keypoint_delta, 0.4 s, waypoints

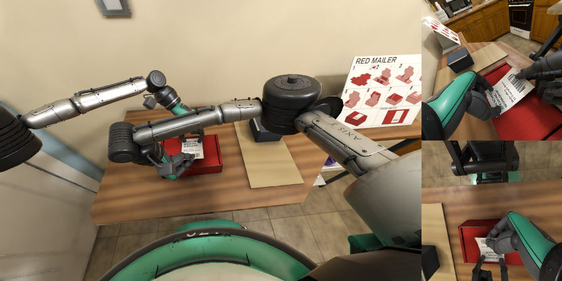R -61 409 220, 58 50 64, -18 84 -50, 0, tips 16 39 124, 17 49 125, 6 45 63, -10 43 56, -22 42 51. L -67 423 309, -2 95 -32, -100 -1 4, 25, tips 15 -19 125, 15 -75 126, 6 -44 74, -10 -40 66, -22 -39 60. Base. Head -6 49. Camera 1328, 1 81 59, 100 -1 0

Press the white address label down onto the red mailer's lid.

R500500500t500499500i500502501m500499500r500500500l501499501 L499504499497501501506501500t500501500i500500500m499500500r500500500l500500500 B500500500
